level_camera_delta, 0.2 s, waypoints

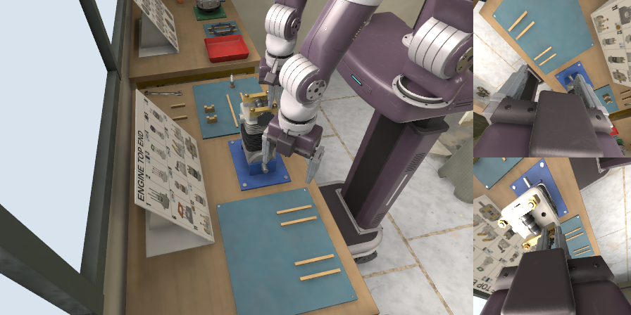R 96 519 661, 0 100 0, 99 0 -13, 14. L 104 505 419, 0 100 0, -83 0 56, 94. Base. Camera 787, -2 75 66, 100 2 0

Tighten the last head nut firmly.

R500500500500500500515 L500500500 B500500500
